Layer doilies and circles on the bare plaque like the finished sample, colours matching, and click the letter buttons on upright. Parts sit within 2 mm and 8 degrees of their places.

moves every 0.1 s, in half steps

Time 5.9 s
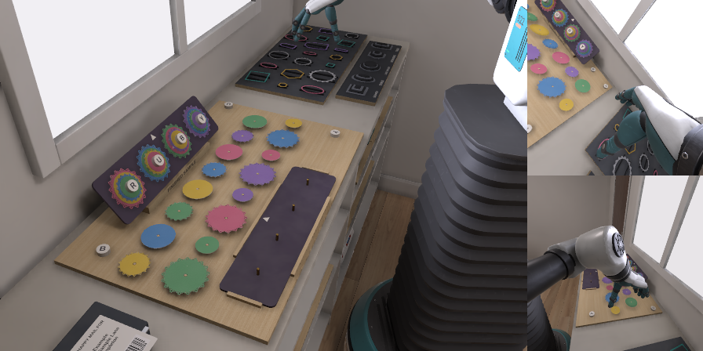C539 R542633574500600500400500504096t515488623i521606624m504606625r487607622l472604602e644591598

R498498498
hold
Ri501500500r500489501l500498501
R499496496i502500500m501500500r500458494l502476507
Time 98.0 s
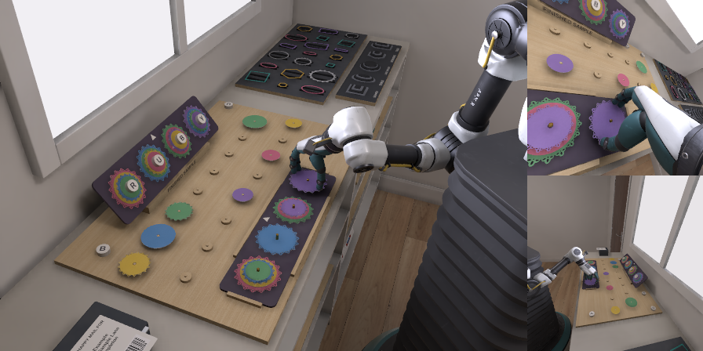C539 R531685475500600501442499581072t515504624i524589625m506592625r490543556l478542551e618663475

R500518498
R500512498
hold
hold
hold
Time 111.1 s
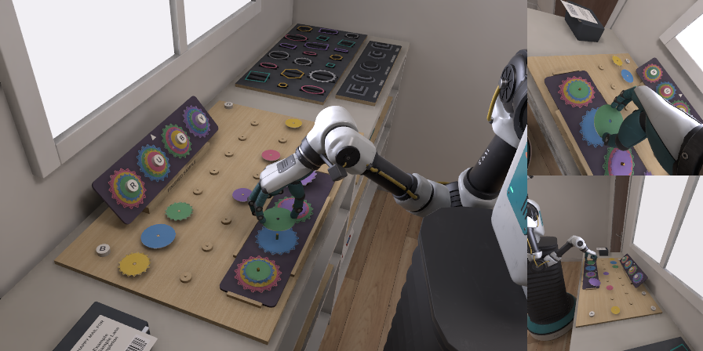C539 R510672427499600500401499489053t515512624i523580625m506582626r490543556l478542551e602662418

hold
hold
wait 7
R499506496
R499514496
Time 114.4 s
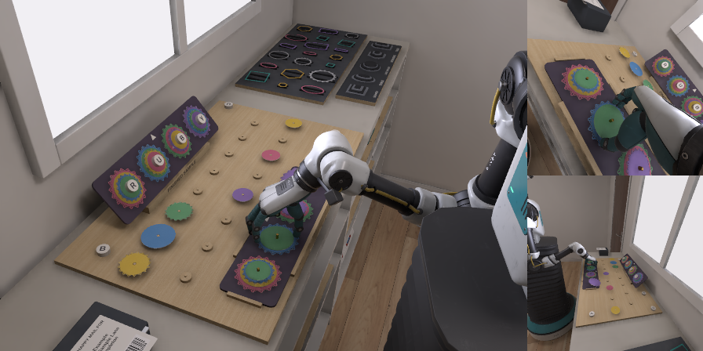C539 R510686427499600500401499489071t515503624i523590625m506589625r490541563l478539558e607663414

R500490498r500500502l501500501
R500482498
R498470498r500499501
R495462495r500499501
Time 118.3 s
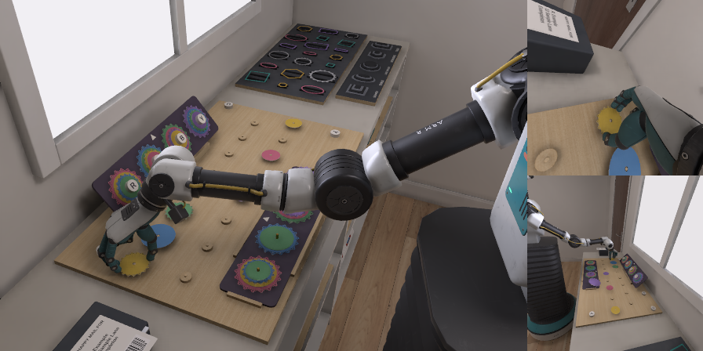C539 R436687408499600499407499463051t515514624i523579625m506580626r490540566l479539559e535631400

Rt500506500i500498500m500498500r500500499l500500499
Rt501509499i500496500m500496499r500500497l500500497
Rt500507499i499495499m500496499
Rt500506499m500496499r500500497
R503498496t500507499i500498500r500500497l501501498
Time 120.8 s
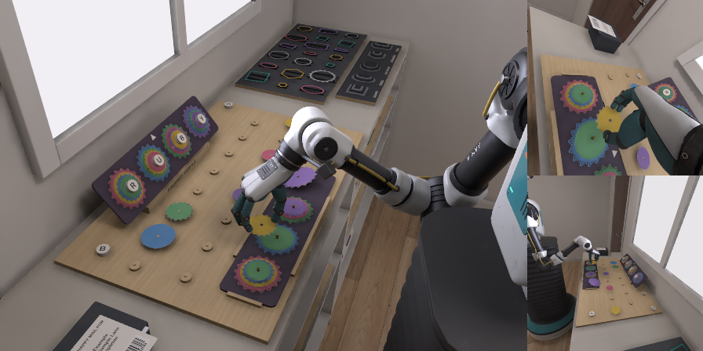C539 R504675425498600500407499463046t515517624i524577625m506579625r490543556l478542551e597661423

R551512509
hold
R502500498
hold
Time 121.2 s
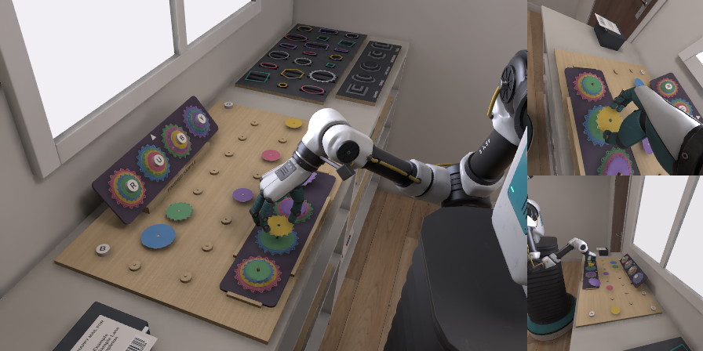C539 R510677427499600500407499463046t515517624i524577625m506579625r490543556l478542551e606658429

hold
hold
hold
R498500500
hold
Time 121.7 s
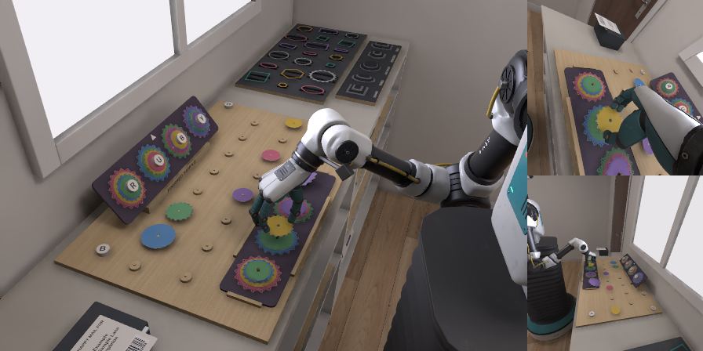C539 R510677427499600500407499463046t515517624i524577625m506579625r490543556l478542551e605658429

hold
hold
R500506498
R500514498500502500500
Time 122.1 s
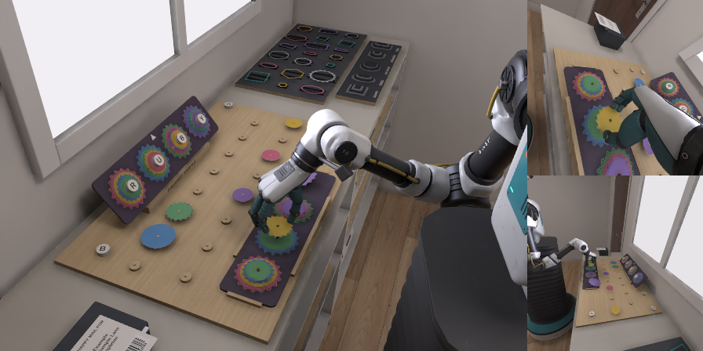C539 R510678427499600500407499463046t515517624i524577625m506579625r490543556l478542551e605658429

R500518498
R498516498
R498516498
R498516498
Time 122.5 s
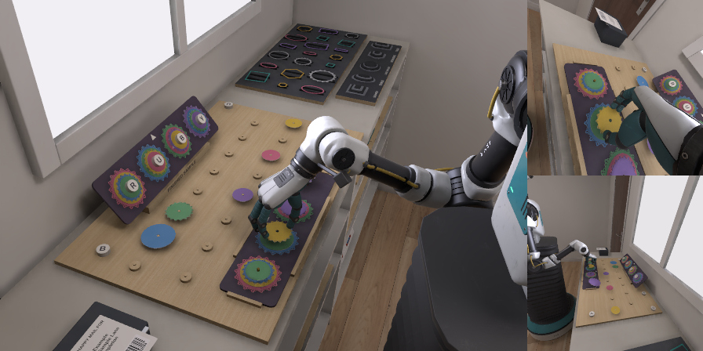C539 R510682427499600500407499464046t515517624i524577625m506579625r490543556l478542551e606659427

R500516498
R500514498
R500512498
R498508498
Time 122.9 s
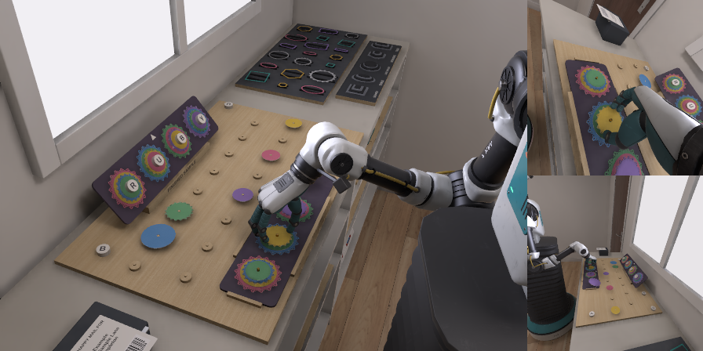C539 R510685427499600500407499464046t516517624i524577625m506579625r490543556l478542551e607660426

R498504498
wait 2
Rt500508499
Rt500504500i499500500m500498500r500499502l500499501
Rt500497500i500504500m500502500r500498506l501498505
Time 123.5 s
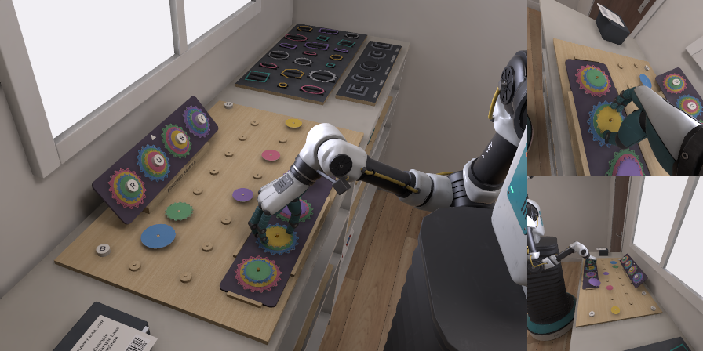C539 R510685427499600500407499464046t516517624i524577625m506579625r490543556l478541551e607660425

Rt499492500i500507500m500506500r500499506l500499506
Rt499491500i500508500m500506500r500498508l501499507
Rt500492500i500504500
Rt500497500
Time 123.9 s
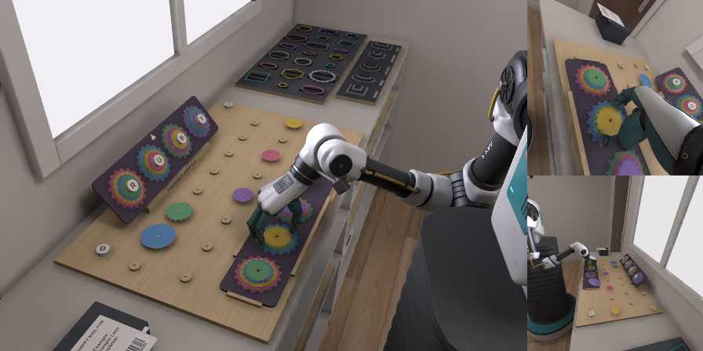C539 R510686427499600500407499464062t515508624i524585625m506585625r490540566l479539559e607660425

hold
Rt500501500
R500490498
R500482498
R500470498
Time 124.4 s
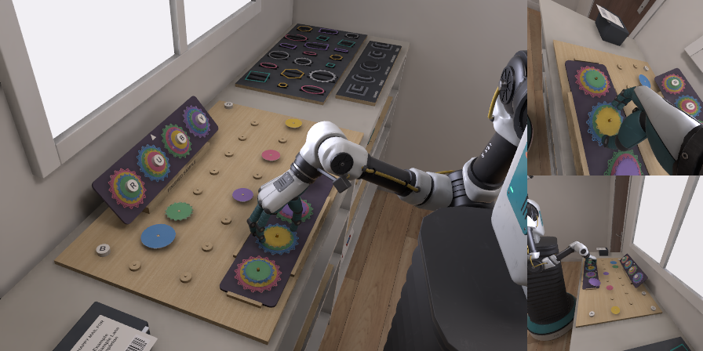C539 R510684427499600500407499464061t515509624i524585625m506585625r490540566l479539559e607660426

R500462502
R498456528
R498456558
R499466591
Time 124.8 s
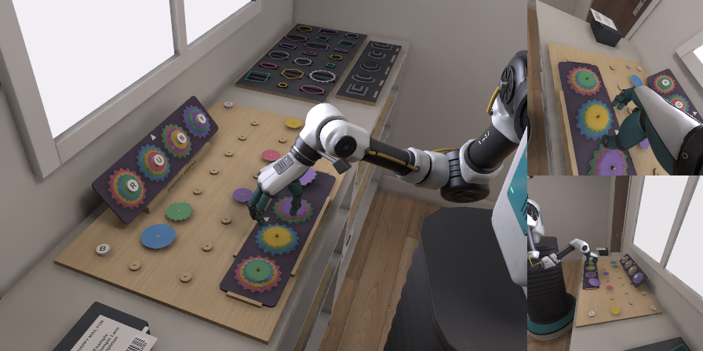C539 R510676434499600500407499464061t515509624i524585625m506585625r490540566l479539559e607654437

R499476607
R499486619
R496490625
R498494629
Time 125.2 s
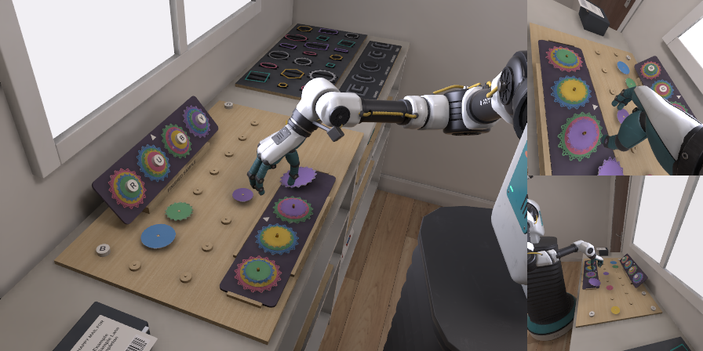C539 R510674454499600499407499464061t515509624i524585625m506585625r490540566l479539559e612631463

R497498631
R497504633
R497508633
R497512633
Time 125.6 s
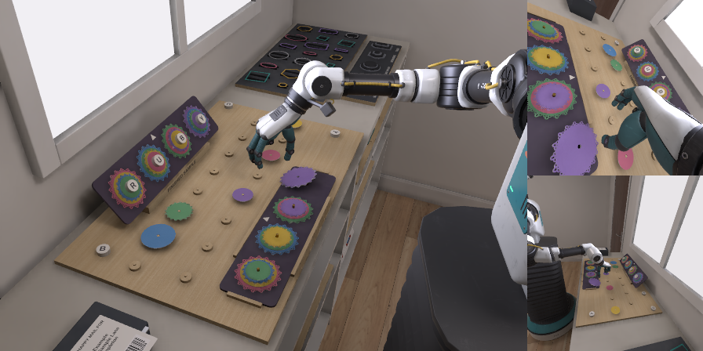C539 R509675484499600499407499464061t515509624i524585625m506585625r490540566l479539559e608620471

R497518631
R498520611502498500500
R500522585502498500500
R501526551
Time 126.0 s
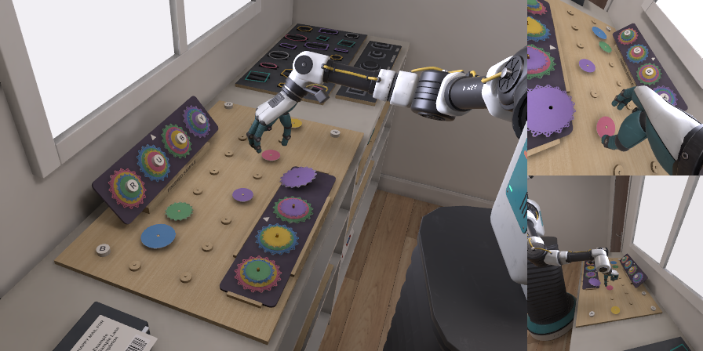C539 R509679503498600499407498463061t515509624i524585625m506585625r490540566l479539559e596624469

R501532520
R502532500
R501526496
R501516496
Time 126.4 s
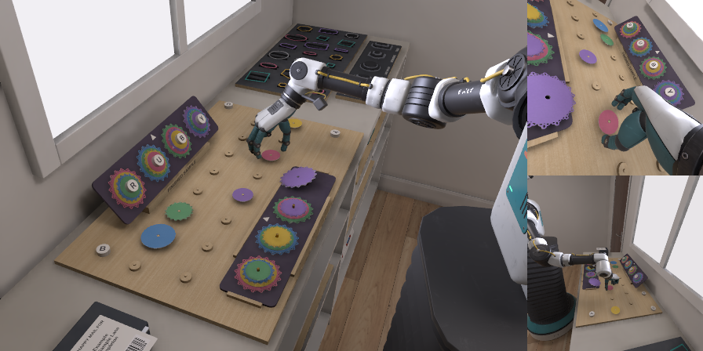C539 R509686506499600500407499463061t515509624i524585625m506585625r490540566l479539559e591627466

R500508498
R502502498
hold
hold
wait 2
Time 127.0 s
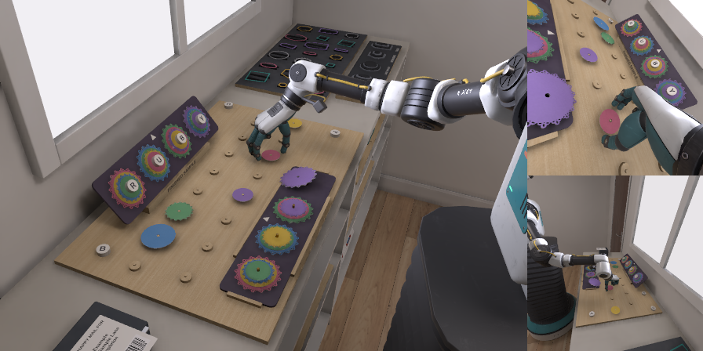C539 R509687506499600500407499463061t515509624i524585625m506585625r490540566l479539559e591628465

hold
R503496494
hold
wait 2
R500494498t500503500i500497500m500498500
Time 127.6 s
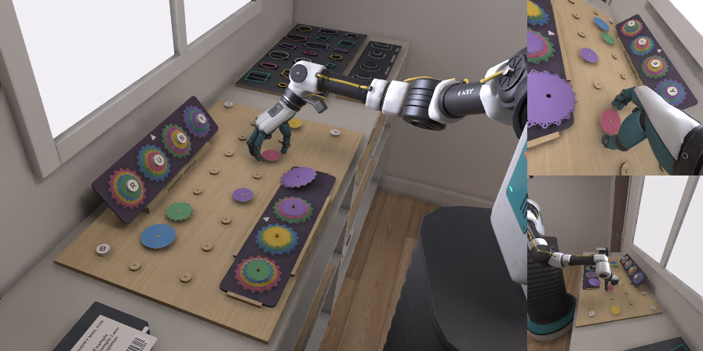C539 R509687505499600500407499463061t515509624i524585625m506585625r490540566l479539559e591628466

R502492498498500500500t500513500i500488500m500488500
Ri500488500m500488500
Rt500511500i500488500m500488500
Rt500508500i500495500m500495500
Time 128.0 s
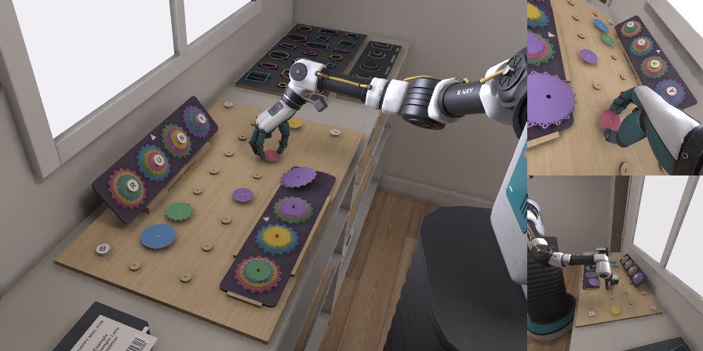C539 R509687506499600499407498463037t515520624i524572625m506573626r490540566l479539559e591627466

Rt500496500i500495500m500501500
Rt500502500i500498500m500497499
Rt501507498i500496499m500493498r500500497l500500498
Rt501511498i499496499
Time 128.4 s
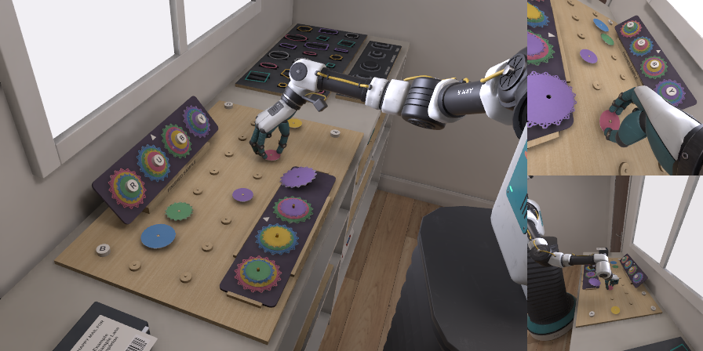C539 R509686505499600499407498463033t515522624i524568625m506571625r490540565l479539559e591627466

Rr500500497l501500497
Rr500500497
R500494498l501501498
R500490498i500496499r500500497l500500498
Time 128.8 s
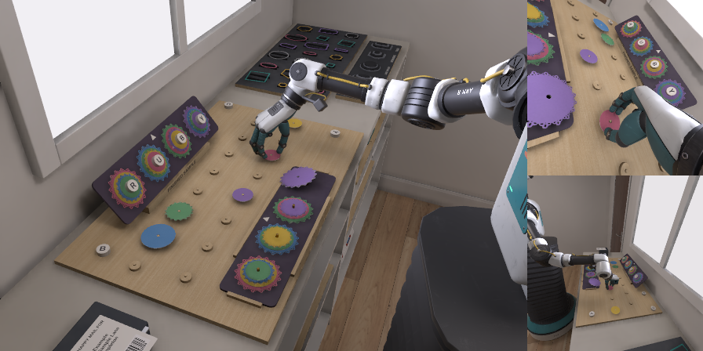C539 R509686506499600499407499463032t515522624i523568625m506571626r490540561l479540555e591627466

R500484498
R502476498r500501497l500500498
R503466492t500507499l500501498
R503454468502494500500t500504500i500502501m500495499
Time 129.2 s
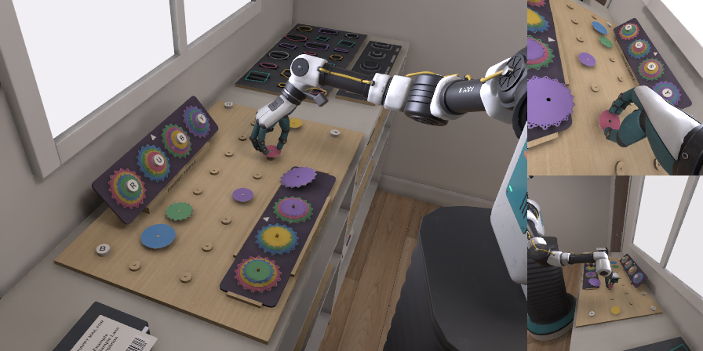C539 R509682505499600499407499463030t515523624i523564624m507572626r490541558l479540553e592626467

R501446436500488500500t500503500r499501500
R502448399500482500500l500500501
R504456375500478500500t500504499r500501501
R503470363500474500500t500505499
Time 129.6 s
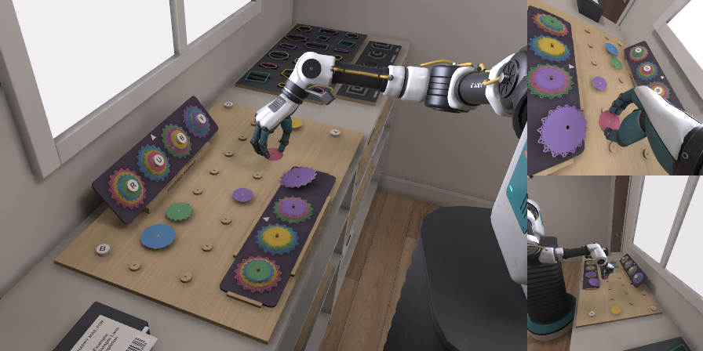C539 R509673486499600500412499452031t515522625i523566625m507571626r490542559l478541554e603621470

R504482361498474502500t500506498i500499499m500495498l501500500
R502492361498474500500t500507498m500494498r500500499l501501499
R502496361498474500500t501508498i500498499r500501498l500501498
R501500363498474500500t501509499
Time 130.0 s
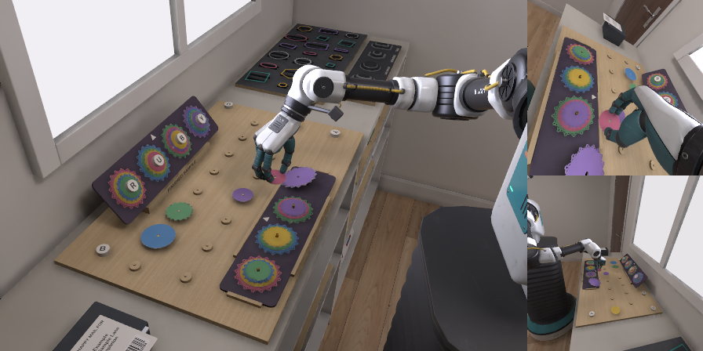C539 R510672460499600499422499437030t515523624i523565624m507572626r490542558l478541552e606625468

R503504365498474500500t500507499i500500501r500501498
R501512363500474500500t500504500i500502501m499495499r499500500
R501514367500476500500t500503500r500499501l501499501
R500516387500480500500r500499502l501499502
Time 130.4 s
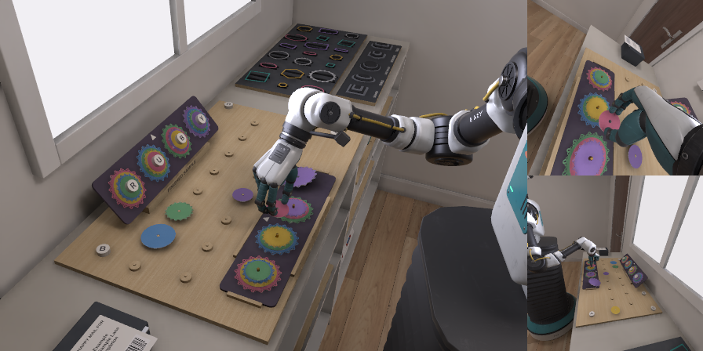C539 R510675434499600499434498425031t515522625i523566625m506571626r490542558l478541552e602643453

R502516415500484500500t500503499r500499502
R501510454500490500500r500500502
hold
hold
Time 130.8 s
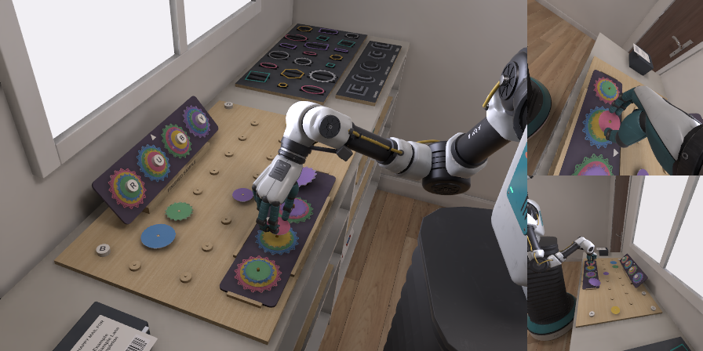C539 R510677426499600499438499422032t515522624i523566625m506571626r490542560l479541554e599652441

hold
hold
hold
R498500498
hold
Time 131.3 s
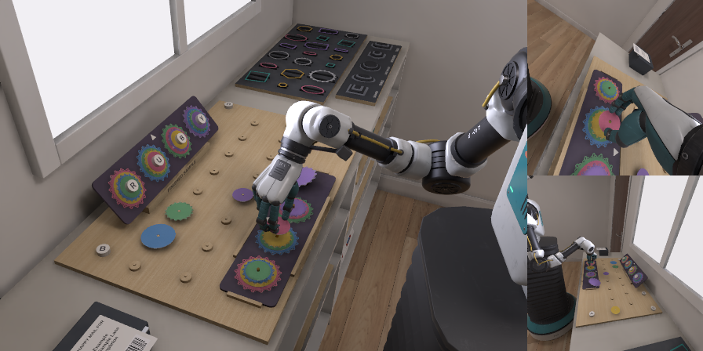C539 R510677426499600499438498422032t515522624i523566625m506571626r490542560l479541554e599652441

hold
hold
R498500500493500495500
R496504499487500492500
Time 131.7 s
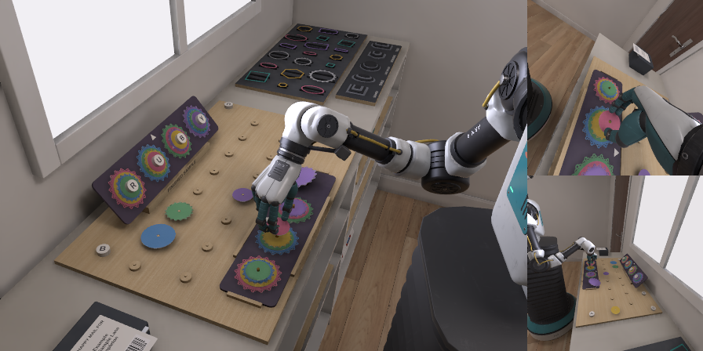C539 R510678426501600496438497422032t515522624i523566625m506571626r490542560l479541554e598652441

R496508501483500490500
R496512501485500492500
R498512500491500495500
R498512498496500497500
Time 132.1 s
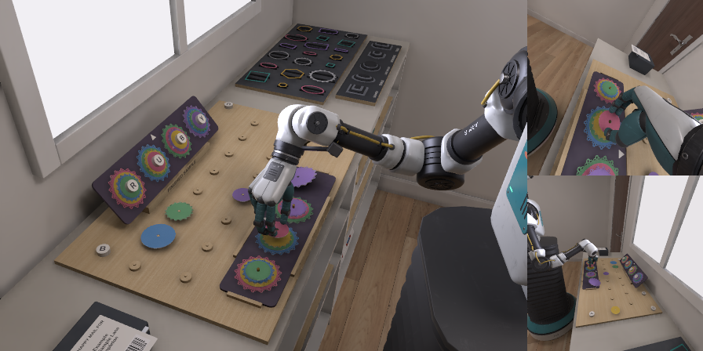C539 R509680427506599488438494422032t515522624i523566625m506571626r490542560l479541554e596651443

R501512496
R500514498
R500516498
R500516498
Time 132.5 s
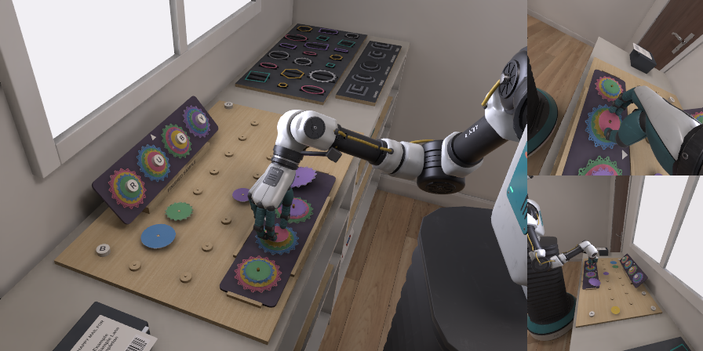C539 R509683427506599488438494422032t515522624i523566625m506570626r490542560l479541554e596652441

hold
hold
Rt500504500l500500501
hold
hold
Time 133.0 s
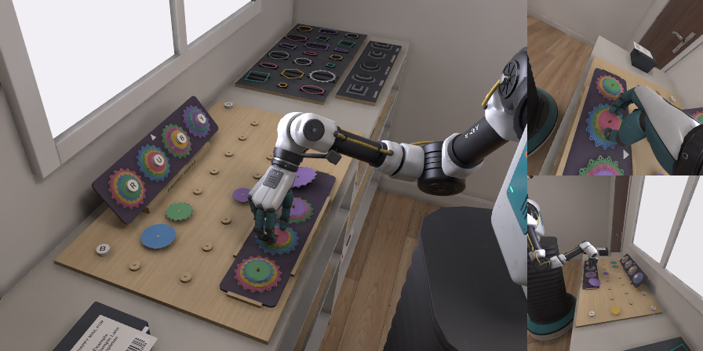C539 R509684427506599488438494422031t515522625i523566625m506570626r490542560l478541555e596652441

Rt500502499i500503500m500499499
Rt500492500i501513501m501509500r500500502l500500502
Rt500480500i500524501m500521500r500500503
Rt500477500i500524500m500523500r500498506
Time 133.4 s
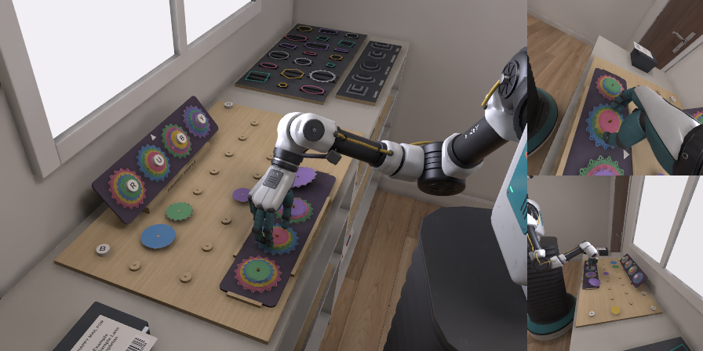C539 R509684427506599488438494422051t515514625i524580626m506580626r490542562l478540556e596652441

R500498498r500498504l500500502
hold
hold
Rl501499502
R500494498
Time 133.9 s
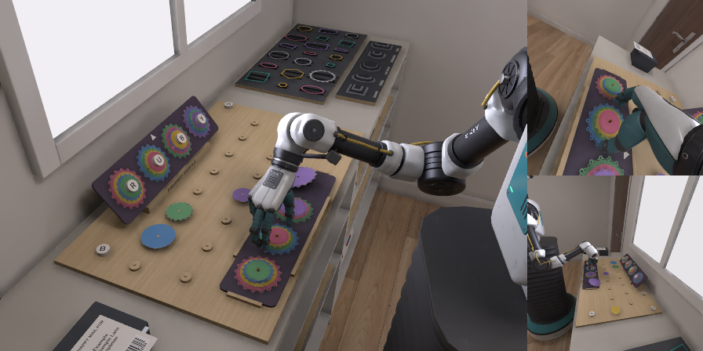C539 R509685427506599488438494422081t515498624i524595626m506595626r490540566l478540558e596653441

R500486498
R500476498
R500466498
R501458510498498498500
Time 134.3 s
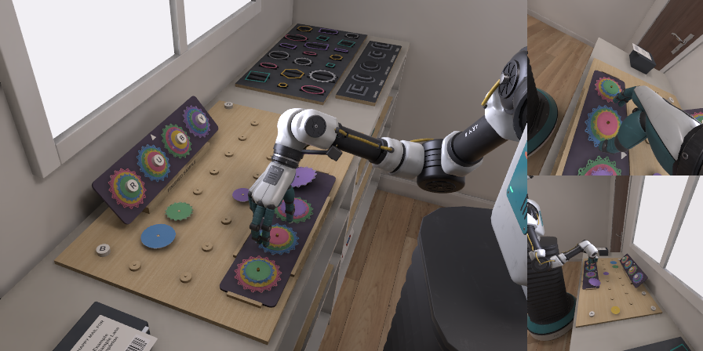C539 R509682426506599488438494422082t515498624i524595626m506595626r490540566l479539559e596651442

R503456533497492493500
R505460561495486489500
R508466586494480485500
R510474598494476483500
